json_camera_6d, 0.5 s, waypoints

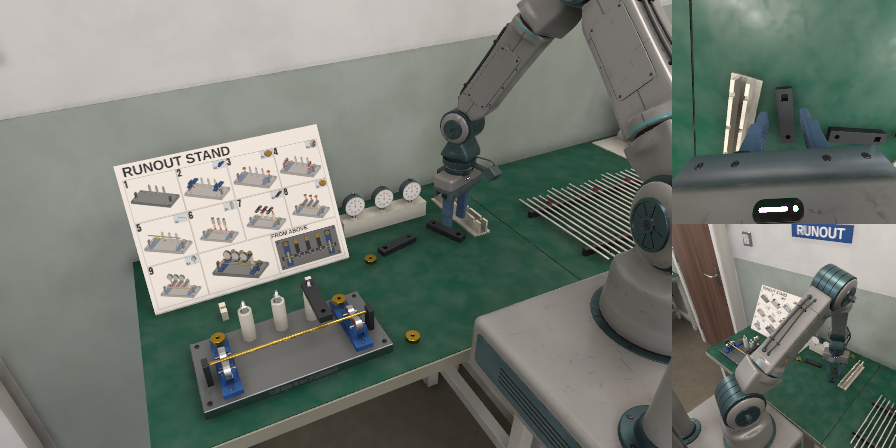R 269 -16 1119, 6 84 55, -73 41 -55, 40. Base. Camera 668, -6 -83 -55
{"arm": {"position": [0.269, -0.016, 1.119], "rotation": [0.684, 0.366, -0.631, -0.727, 0.410, -0.551], "gripper": 0.040}, "base": [0.000, 0.000, 0.000]}

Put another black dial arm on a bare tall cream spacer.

{"arm": {"position": [0.270, 0.018, 1.139], "rotation": [0.685, 0.374, -0.625, -0.726, 0.416, -0.547], "gripper": 0.040}, "base": [0.000, 0.000, 0.000]}
